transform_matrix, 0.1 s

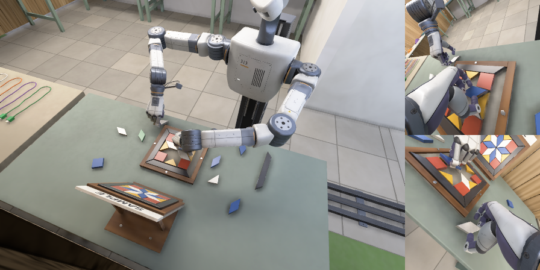R 480 -299 15, 0 -1 -100, 91 41 0, 23, tips 16 20 106, 17 73 107, 7 44 74, -10 40 66, -21 39 59. L 553 -88 30, -1 2 -100, 55 84 1, 15, tips 17 -25 107, 17 -66 108, 7 -45 62, -10 -42 56, -22 -42 51. Base. Camera 972 234 786, -54 -31 -78, -53 85 3
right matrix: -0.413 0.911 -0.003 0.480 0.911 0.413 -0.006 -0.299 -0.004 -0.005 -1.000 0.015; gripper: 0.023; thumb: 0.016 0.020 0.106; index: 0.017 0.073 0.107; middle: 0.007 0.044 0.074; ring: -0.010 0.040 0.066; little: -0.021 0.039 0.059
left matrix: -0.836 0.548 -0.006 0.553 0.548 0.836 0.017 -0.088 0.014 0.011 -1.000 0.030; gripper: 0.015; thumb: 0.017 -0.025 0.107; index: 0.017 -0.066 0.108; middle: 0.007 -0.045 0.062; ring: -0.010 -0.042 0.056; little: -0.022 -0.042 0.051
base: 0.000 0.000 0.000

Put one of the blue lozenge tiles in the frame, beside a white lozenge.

right matrix: -0.412 0.911 -0.002 0.480 0.911 0.412 -0.006 -0.299 -0.004 -0.004 -1.000 0.006; thumb: 0.016 0.020 0.107; index: 0.016 0.073 0.107
left matrix: -0.835 0.551 -0.005 0.553 0.551 0.834 0.022 -0.089 0.016 0.016 -1.000 0.020; gripper: 0.000; thumb: 0.017 -0.031 0.104; index: 0.018 -0.059 0.105; ring: -0.010 -0.041 0.057; little: -0.021 -0.041 0.052
